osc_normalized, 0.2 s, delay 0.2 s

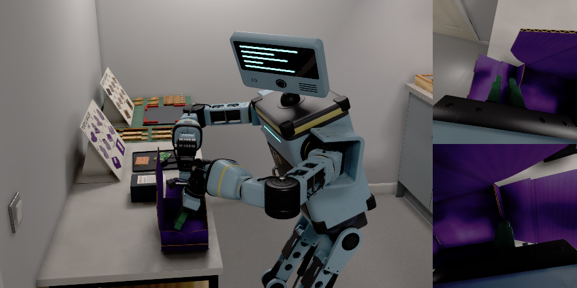R 457 -97 74, 7 0 -100, -16 -99 -1, 0. L 532 189 133, 42 -9 -90, -18 -98 1, 16. Base. Camera 761 1591 969, -23 -90 -37, -97 25 -1

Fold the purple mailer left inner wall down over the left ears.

[0.000, 0.000, 0.000, 0.000, 0.000, 0.000, 0.99, 0.051, 0.223, -0.139, -0.005, -0.023, 0.000, 0.71, 0.000, 0.000, 0.000]
